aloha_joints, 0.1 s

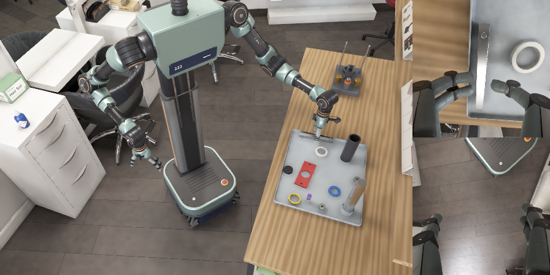R joints -49 31 119 22 -68 -34, 159 -338 816, 0 0 -100, 64 77 0, 126, tips 0 -75 146, 12 74 147, -12 74 147. L joints 17 29 71 -153 90 -57, 492 454 880, 0 0 -100, 67 -74 0, 25, tips 0 23 129, 12 -19 130, -12 -19 130. Torso joints 850. Base. Camera 1157 -472 2129, -58 28 -77, 50 86 -6
[0.298, 0.500, 1.244, -2.667, 1.577, -0.989, 0.20, 0.000, 0.023, 0.129, 0.012, -0.019, 0.130, -0.012, -0.019, 0.130, -0.848, 0.549, 2.082, 0.380, -1.183, -0.595, 1.00, 0.000, -0.075, 0.146, 0.012, 0.074, 0.147, -0.012, 0.074, 0.147, 0.850, 0.000, 0.000, 0.000]

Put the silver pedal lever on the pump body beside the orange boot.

[0.303, 0.481, 1.185, -2.685, 1.527, -1.012, 0.14, 0.000, 0.018, 0.127, 0.012, -0.015, 0.128, -0.012, -0.015, 0.128, -0.848, 0.549, 2.082, 0.380, -1.183, -0.595, 1.00, 0.000, -0.075, 0.146, 0.012, 0.074, 0.147, -0.012, 0.074, 0.147, 0.850, 0.000, 0.000, 0.000]
